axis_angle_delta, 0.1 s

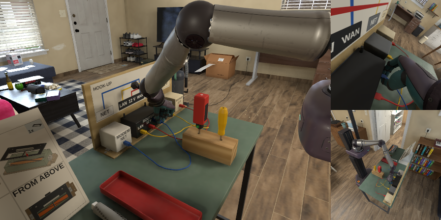R 674 -113 803, 16 -1 -99, -4 -100 1, 8, tips 14 35 124, 24 57 125, 8 58 125, -10 42 57, -22 42 51. Base. Camera 159 583 1261, 52 -74 -43, -82 -57 -2

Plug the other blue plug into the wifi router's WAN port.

position: 1.0 0.4 0.1; rotation: 0.11 -0.21 -0.97 2.1; gripper: 0.0; thumb: 0.4 3.0 -1.3; index: -0.3 -1.5 -0.6; middle: -0.2 -1.6 -0.8; ring: 0.0 0.0 0.0; little: 0.0 0.0 0.0
base: 0.0 0.0 0.0
